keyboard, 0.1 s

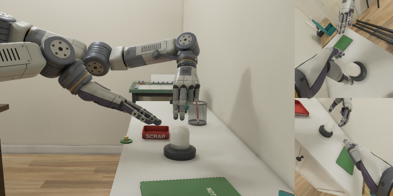R -76 197 612, 13 99 -6, 97 -11 23, 28, tips 55 104 75, 26 141 101, 5 154 102, -18 145 97, -40 121 88. L 99 179 803, 0 100 -1, 17 1 99, 90, tips 15 6 124, 24 -99 125, 6 -100 125, -10 -40 66, -22 -39 60. Base. Camera 318, 0 17 99, 100 0 0

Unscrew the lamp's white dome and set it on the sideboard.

R> d7 f13 w16 q3 L> f2 x1
